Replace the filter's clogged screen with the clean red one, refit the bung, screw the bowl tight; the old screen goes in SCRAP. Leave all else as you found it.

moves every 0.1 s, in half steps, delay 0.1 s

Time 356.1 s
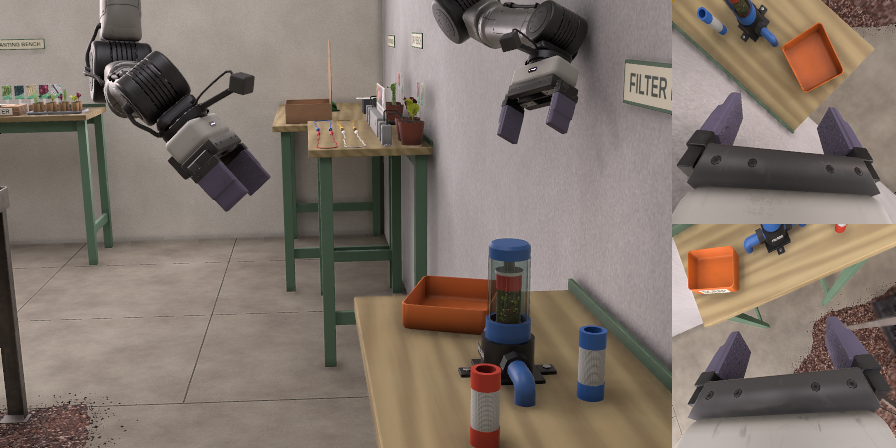C513 R472555525566574486480500402094e413519608 L575544580470584455446524581094e564496678

hold
R500504500 L500504500
R500514500e500514500 L500514500e500514500
R500526500e500528500 L500526500e500528500
R500538500e500538500 L500538500e500538500
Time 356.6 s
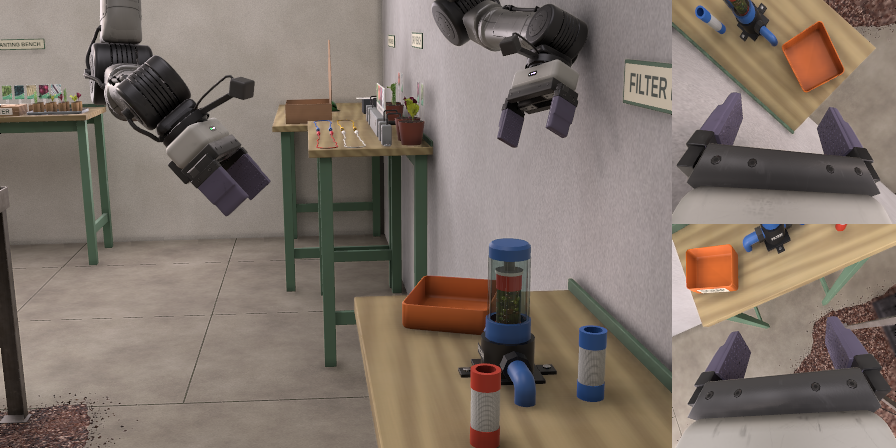C513 R472557525566574487480500402094e413520608 L575547580470584455446524581094e564497678

R500546500e500540500 L500546500e498542499
R500550500e500542500 L500550500e498544499
R500546500e500542500 L500546500e500542500
R500540500e500542500 L500540500e500542500
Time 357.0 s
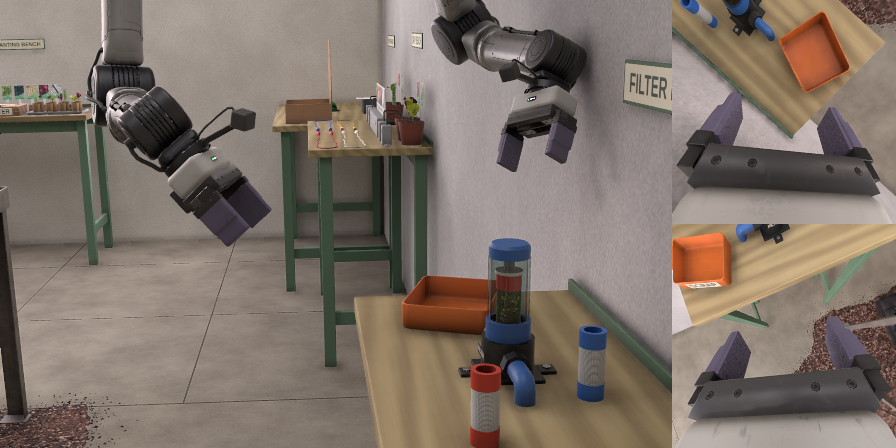C513 R472567525566574486480500402094e413528608 L575557580470584455446524581094e564506678

R500542500e500542500 L500542500e500542500
R500544500e500542500 L500544500e500542500
R500542500e500542500 L500542500e500542500
R500538500e500542500 L500538500e500542500
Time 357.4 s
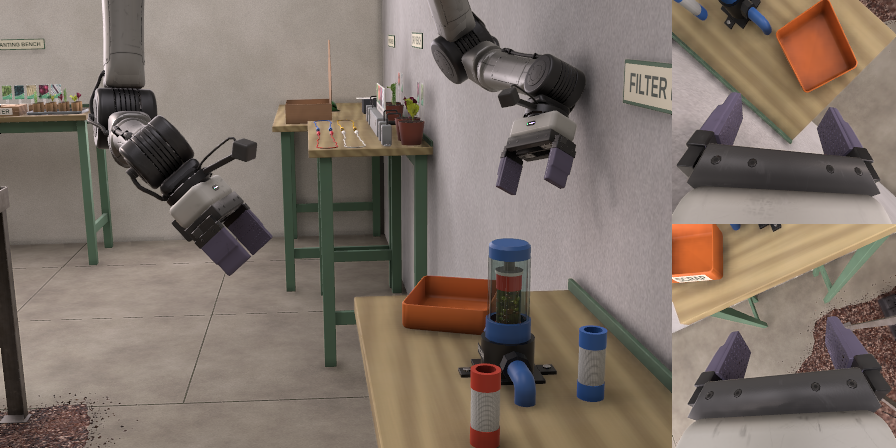C513 R472577525566574486480500402094e414538608 L575566580470584455446524581094e564515678

R500540500e500542500 L500540500e500542500
R500542500e500542500 L500542500e500542500
R500542500e500542500 L500542500e500542500
R500540500e500542500 L500540500e500540500
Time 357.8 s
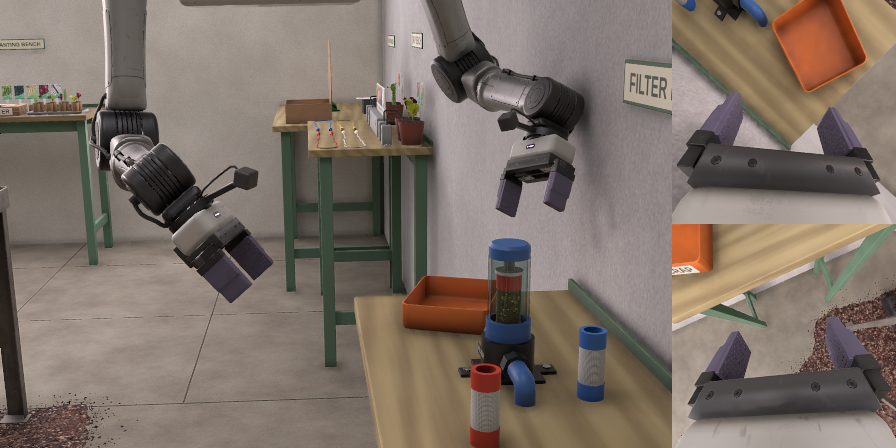C513 R472586525566574487480500402094e414547608 L575575580470584455446524581094e564525678

R500534500e500540500 L500534500e502538501
R500522500e500536500 L500522500e503532503
R500510500
L500502500
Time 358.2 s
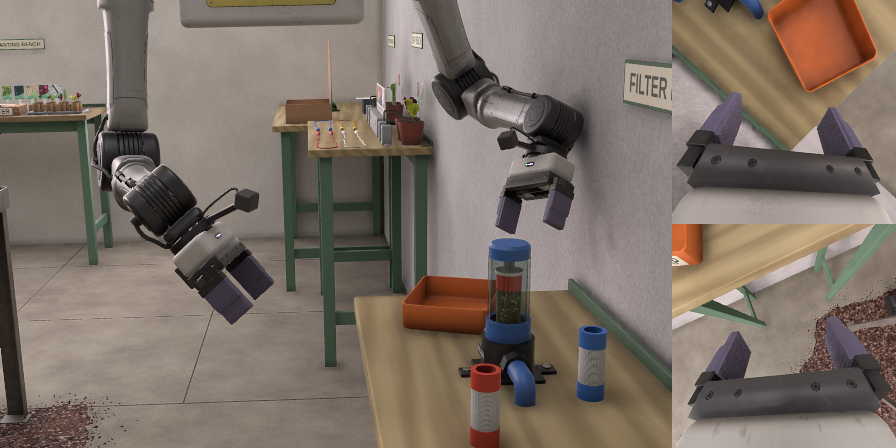C513 R472592525566574487480500402094e413556608 L575582580470584455446524581094e564533678

hold
hold
hold
R495494493502500504480 L492500494
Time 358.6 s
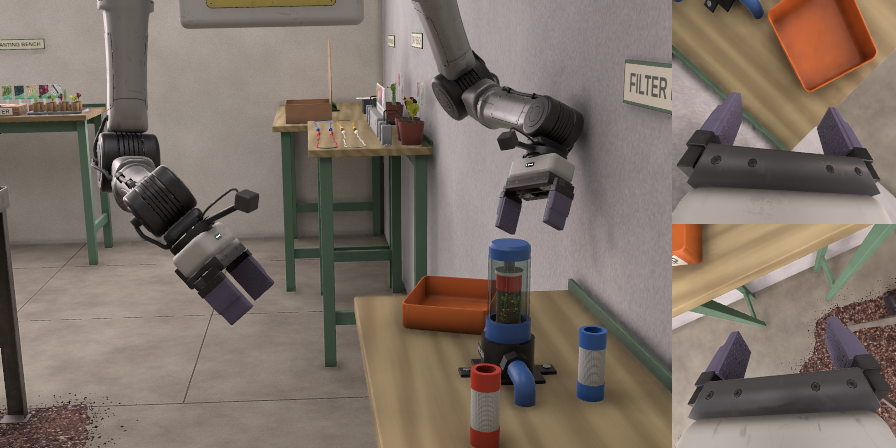C513 R472592525566574487480500402094e413556608 L575582580470584455446524581094e564533678

R486488486502500510500 L480500486503498500500
R472478471503498518500 L459500474504498498500
R460470461505496525500 L443500465506496500500
R449460449507496532500 L428498452506496500500
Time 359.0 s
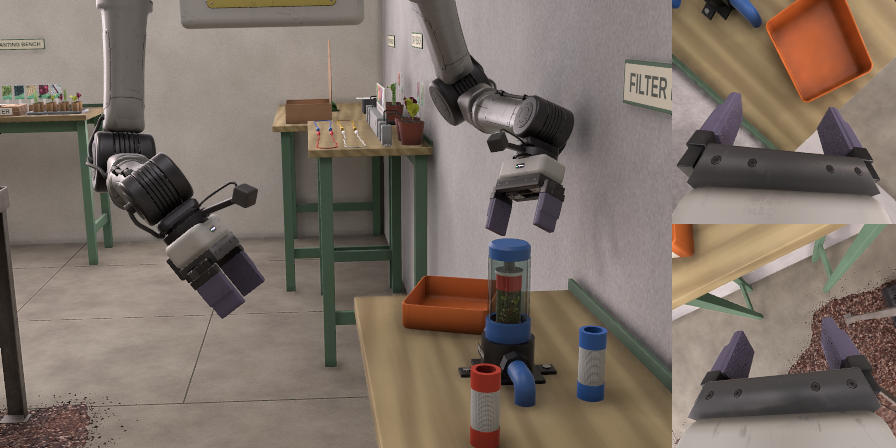C513 R468589521558581489481500402080e412555604 L569582576471585456446523581094e562536676

R445454444506496536500 L419498447507496498500
R444452442508496538500 L414498446508494499500
R443454444508496538500 L414500446508494499500
R444454445508496538500 L414498446508494499500
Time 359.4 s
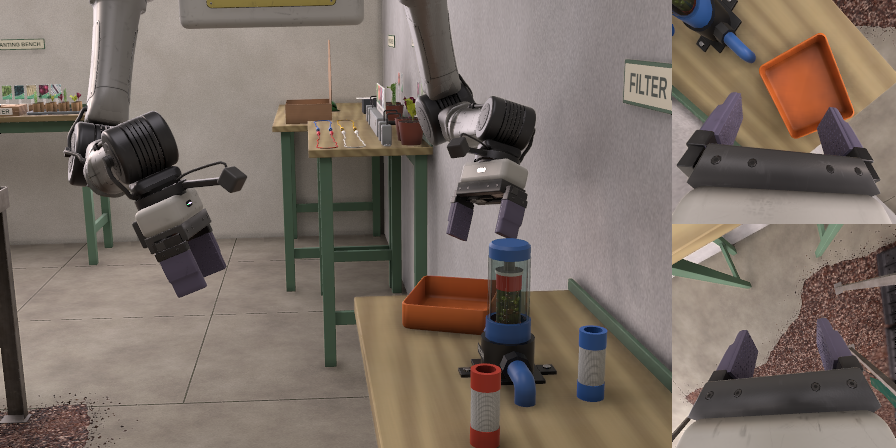C513 R456579509535594494484500401074e409550588 L552581565473588460442519580094e554545666

R444452445506496536500 L414498446508494499500
R449456449504496535500 L414498446508494499500
R456462456504496529500 L416498448508494499500
R469472469503498521500 L425498453508496499500e452520439
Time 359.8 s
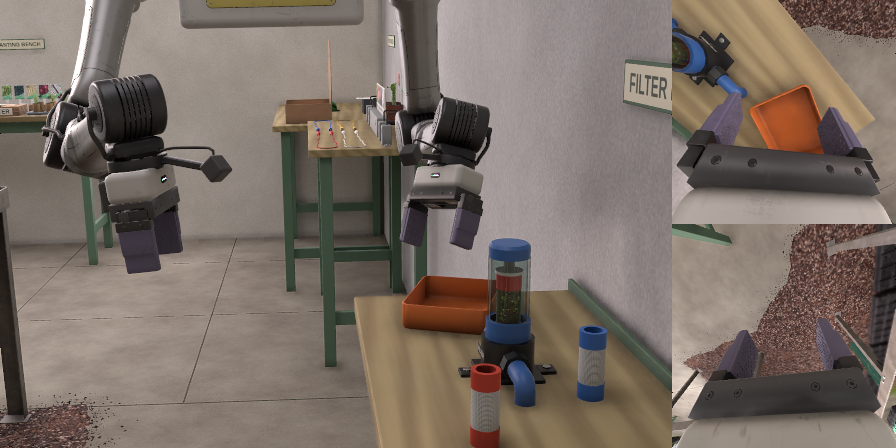C513 R444569497509600499487500401074e406542571 L533581553476590465439514578094e542552651

R480482480501498514500 L437500460507496501500e463514448
R491494492 L457500474
L473500485503498500500
L487498494
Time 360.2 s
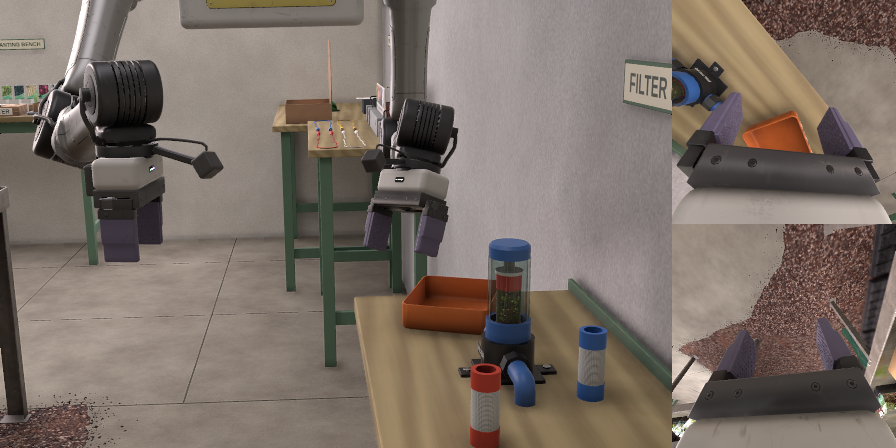C513 R440565493500600500488500401074e405538565 L521581545477592468437511577094e533556640

hold
hold
hold
hold
hold
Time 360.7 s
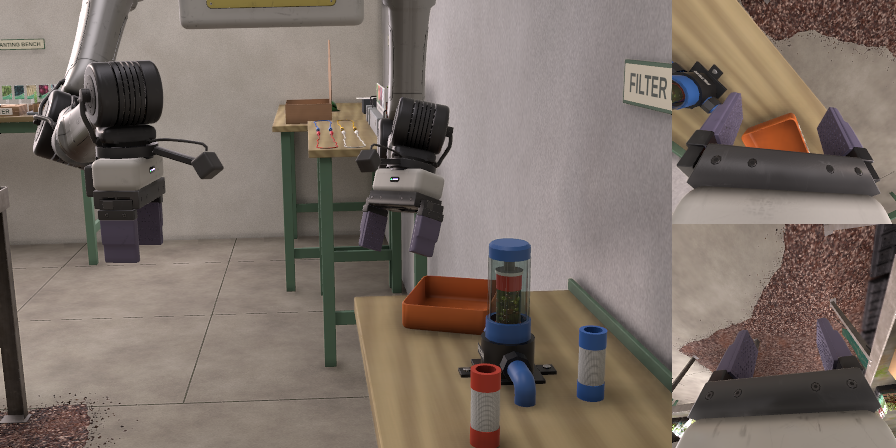C513 R440566493500600500488500401074e405538565 L520580544477592468437510577094e532556639

B500500503
B500500510
B500500521
B500500533
B500500543
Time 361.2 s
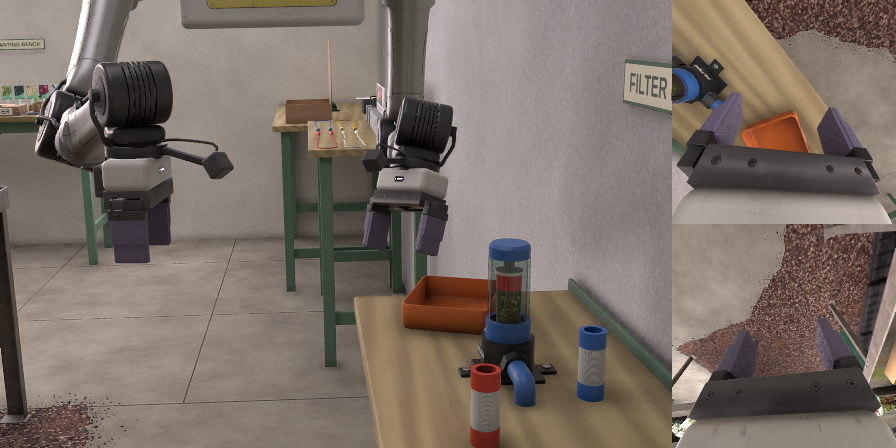C513 R445566492500600500491500400074e407538563 L522581546478592468434510575094e531556641

B500500552
B500500561
B500500568
B500500572
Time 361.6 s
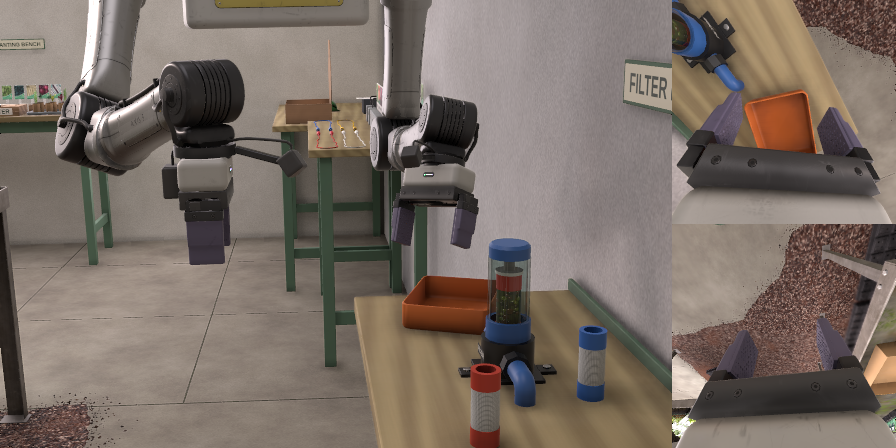C513 R471566489500600500509500400074e423538550 L537580556484592464422510561094e528556652

B500500576
B500500578
B500500578
B500500576
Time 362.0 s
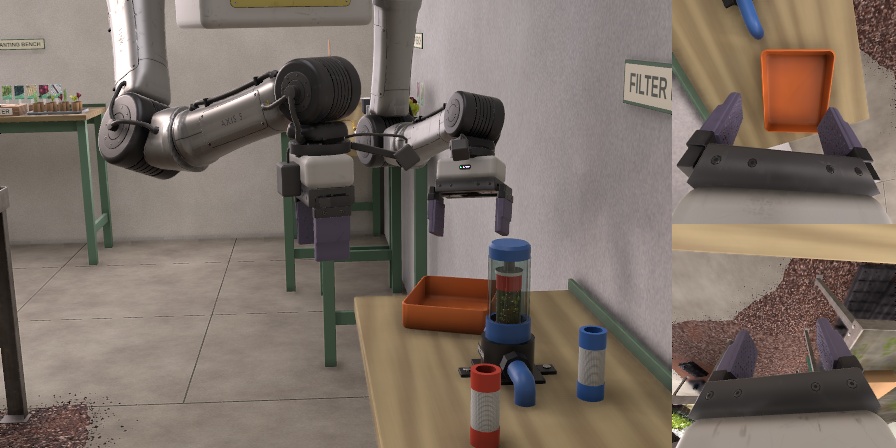C513 R500566491500600500529500404074e438538542 L552580570492592462411510544094e524556661

B500500573
B500500568
B500500561
B500500553
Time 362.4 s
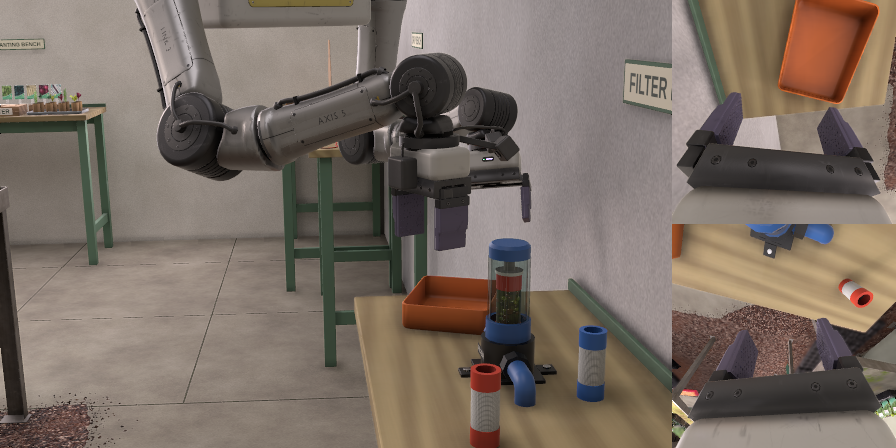C513 R534566502500600500552500414074e463538536 L565580591501592461403510521094e515556673

B500500545
B500500535
B500500524
B500500513
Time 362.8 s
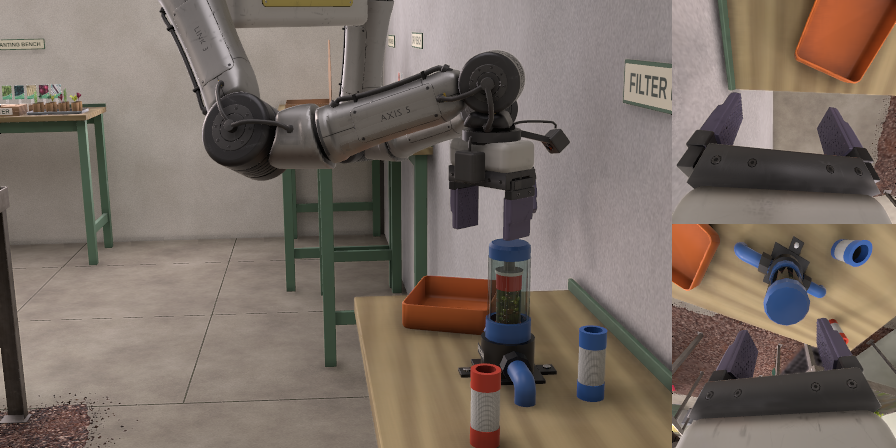C513 R548566509500600500561500421074e473538535 L569580602506592461401510510094e511556677

hold
hold
hold
hold
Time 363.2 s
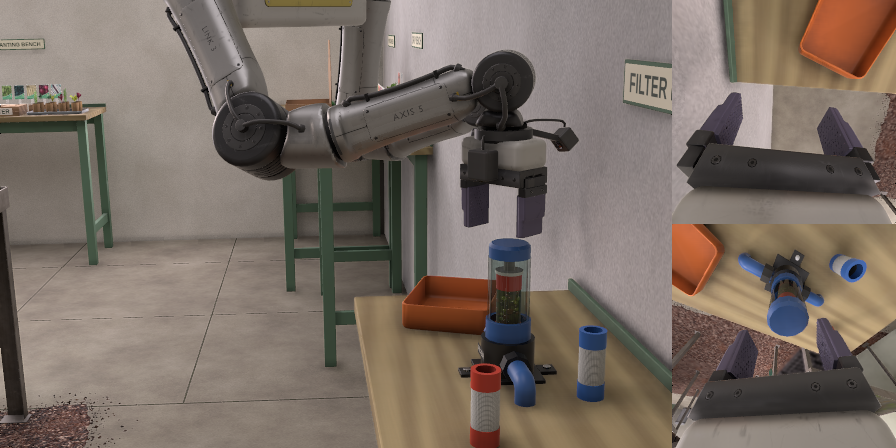C513 R551566511500600500563500422074e475538535 L569581604507592461401510507094e510556678

hold
R506510500500500500492
R512522502
R514540502
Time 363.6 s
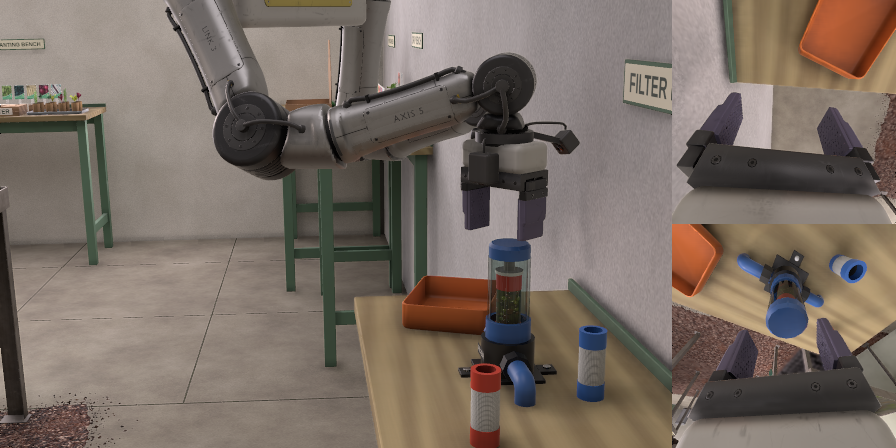C513 R552567511500600500563500422074e475538535 L569581604507592461401510508094e510556678

R513552500
R506546500
R502532501500500500500
R500516500
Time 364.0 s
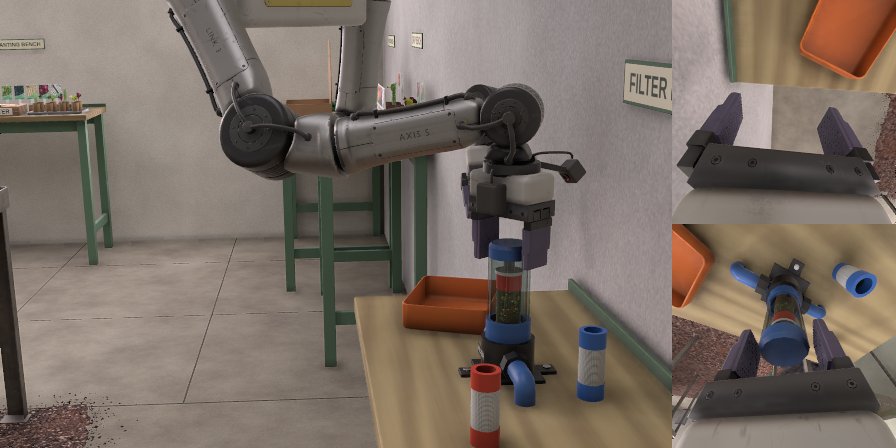C513 R554577511500600500563500422066e477538538 L569581604507592462401510507094e510556678

R500506500
hold
R500500500500500500474
hold
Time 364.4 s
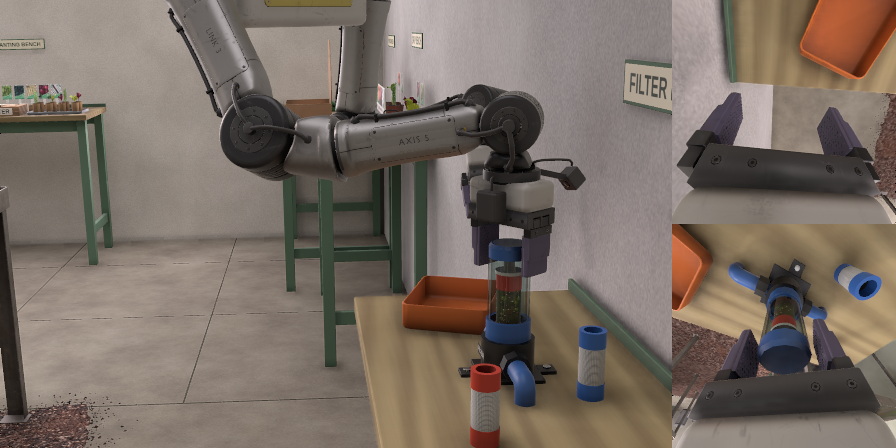C513 R554578511500600500563500422066e477539538 L569581604507592462401510508094e510556678

hold
hold
hold
hold
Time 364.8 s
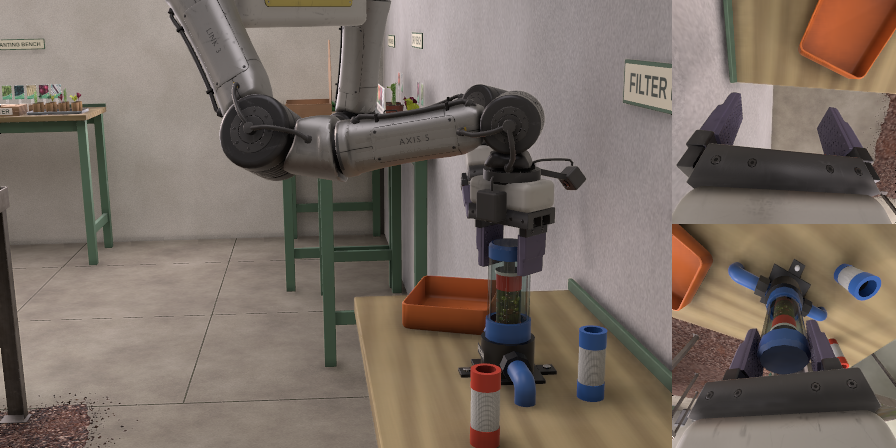C513 R554578511500600500563500422052e477539538 L569581604507592462401510507094e510556678

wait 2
R500498500500456500500
R500498500500412500500
R500498500500396500500e485478459
R500498500500394500500
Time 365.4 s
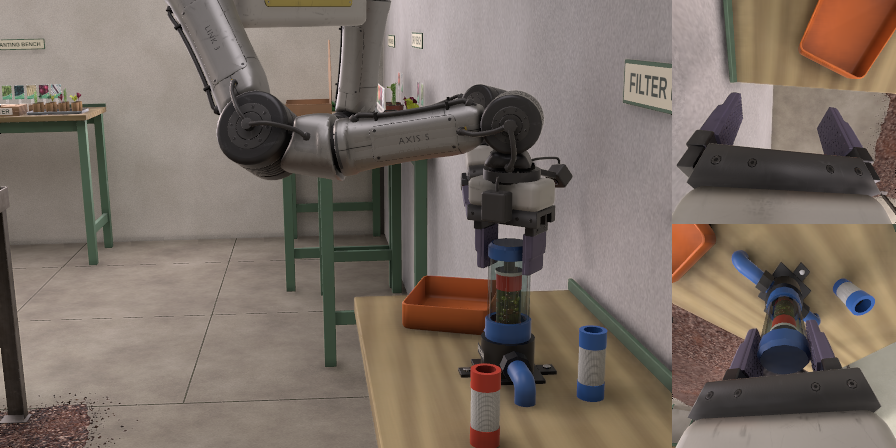C513 R554578511500600500584500446051e476537535 L569581604507592461401510508094e510556678

R500498500500394500500
R500498500500396500500
R502498501500396500500
R502498501500396500500
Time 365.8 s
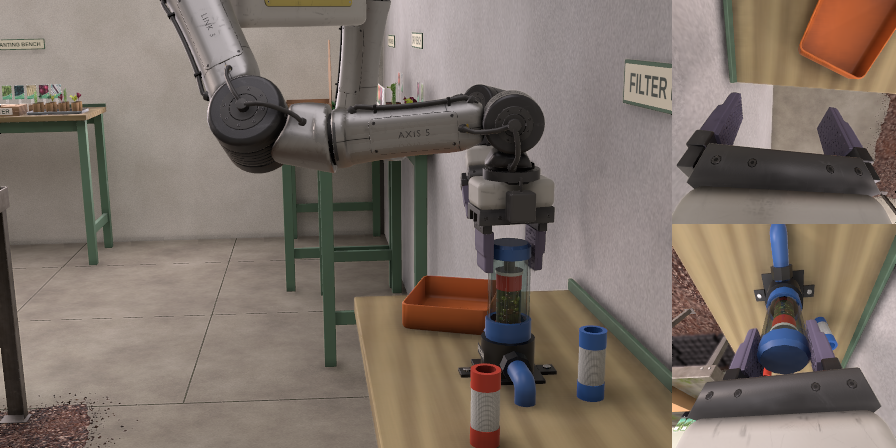C513 R554578511500600500598500522051e474532527 L569581604507592461401510508094e510556678

R503498500500396500500
R503498500500396500500
R503498500500396500500
R502498501500396500500e498472472
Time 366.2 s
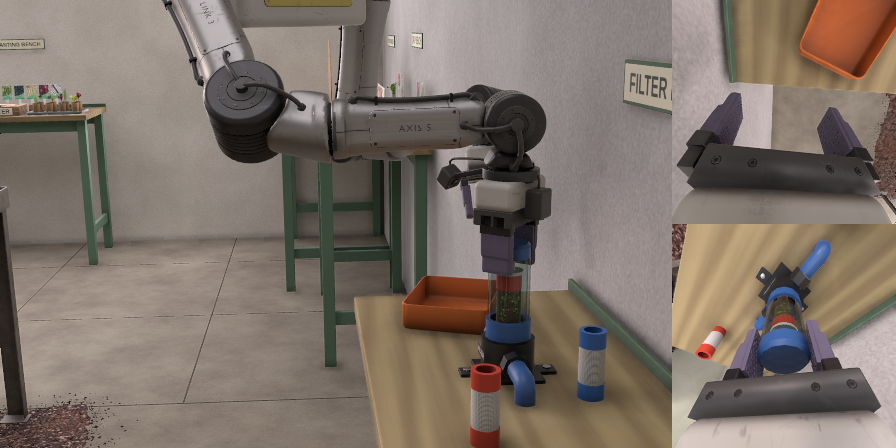C513 R554578511500600500553500585051e473527521 L569581604507592461401510508094e510556678

R502498501500394500500
R502498501500396500500
R503498503500396500500
R503498503500396500500
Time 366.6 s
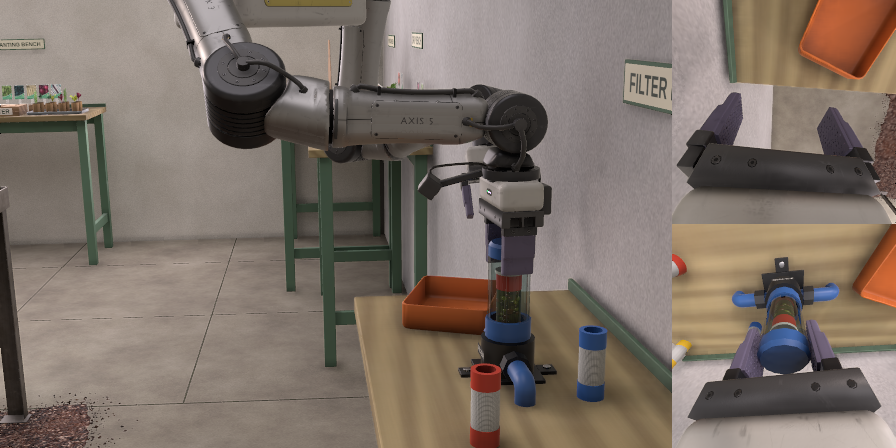C513 R554578511500600500468500595051e473521515 L569581604507592461401510507094e510556678

R503498503500396500500
R503498503500396500500
R503498503500396500500
R502498504500394500500
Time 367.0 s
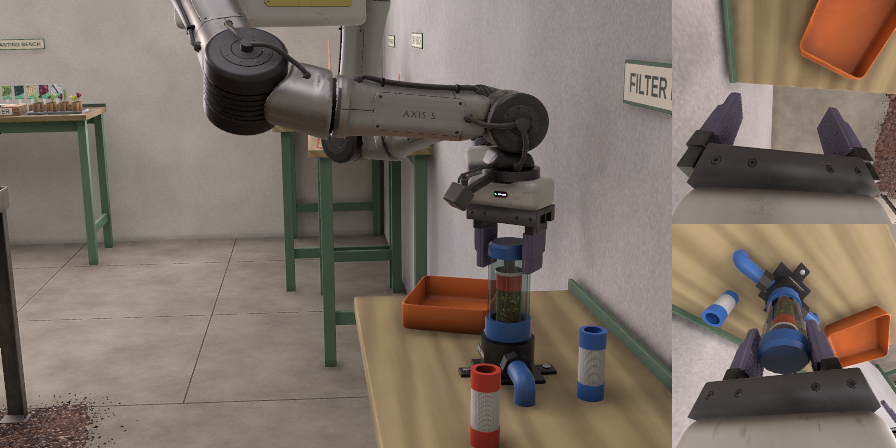C513 R554578511500600500416500553051e473517512 L569581604507592461401510508094e510556678

R502498504500394500500
R502498504500394500500
R502498504500396500500
R500498503500396500500
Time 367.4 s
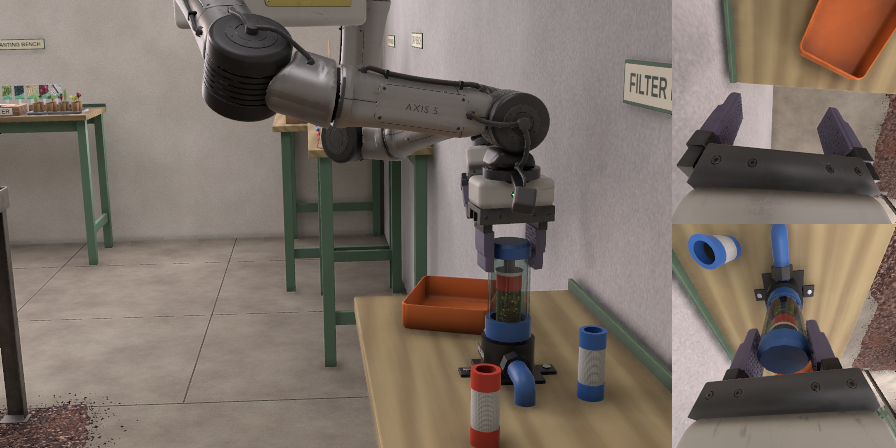C513 R554578511500600500403500477051e474513509 L569580603507592461401510507094e510556678

R500498503500396500500
R500498503500396500500
R500498503500394500500
R500498503500402500511e506478490
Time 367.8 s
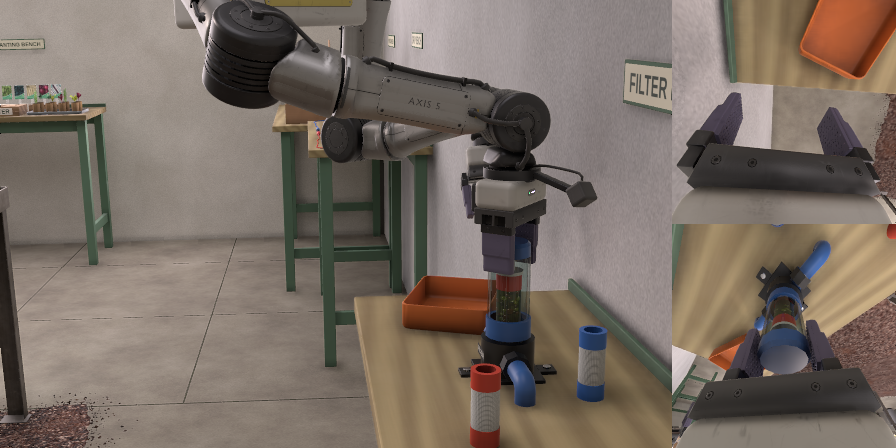C513 R554577511500600500456500410051e475508507 L569580604507592461401510507094e510556678

R500498503500440500500
R500498503500478500500
hold
hold
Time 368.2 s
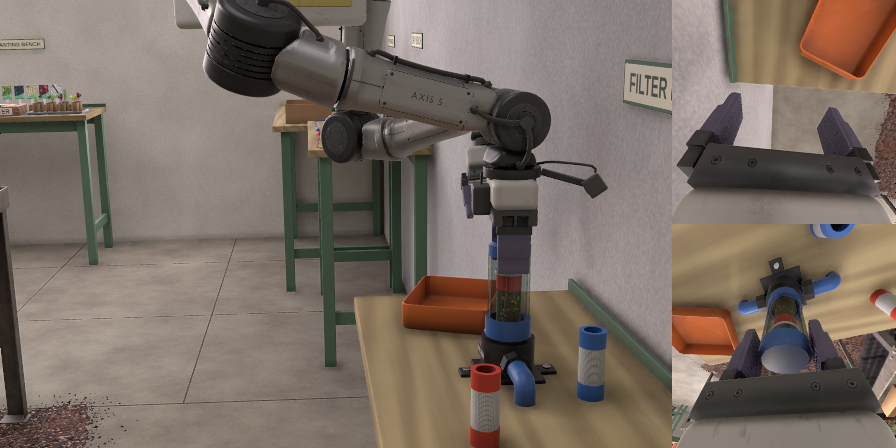C513 R554577511500600500492500400061e476506506 L569581604507592462401510507094e510556678

hold
hold
hold
R498500499500548500500
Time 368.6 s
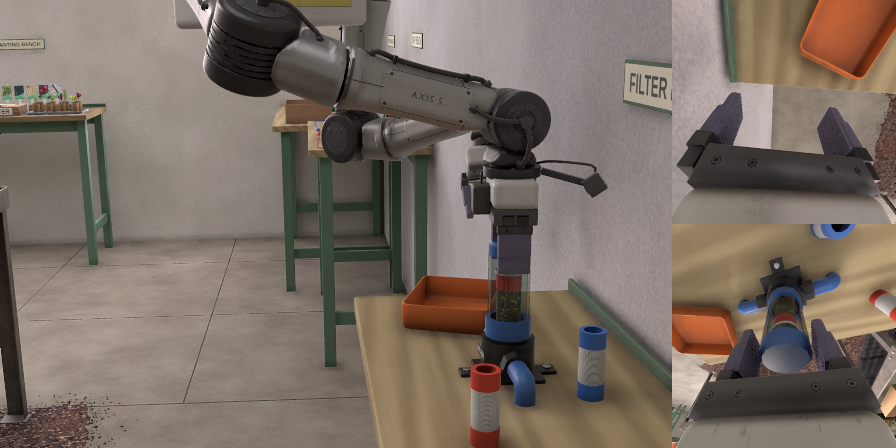C513 R554577511500600500492500400062e476506506 L569581604507592462401510507094e510556678

R498500499500594500500
R500502500500608500500
R502500501500610500500
R500500500500610500500
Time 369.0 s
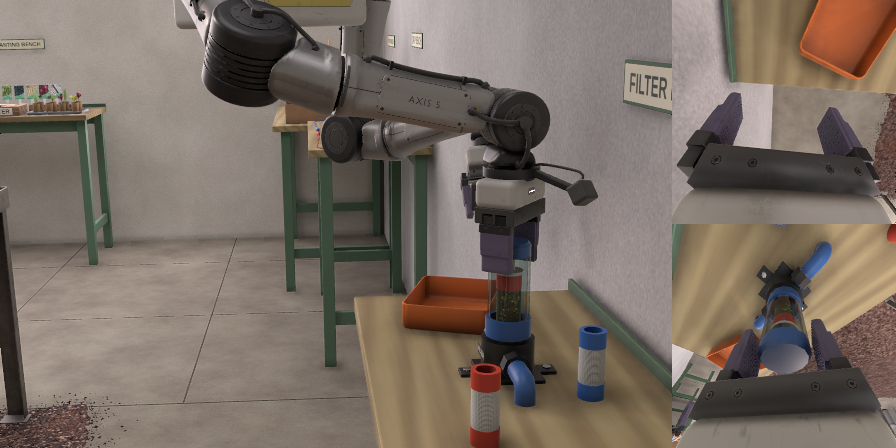C513 R554577511500600500433500426062e475509507 L569581604507592462401510508094e510556678

R500500500500610500500
R499500502500612500500e498516509
R502500501500610500500
R502500501500610500500
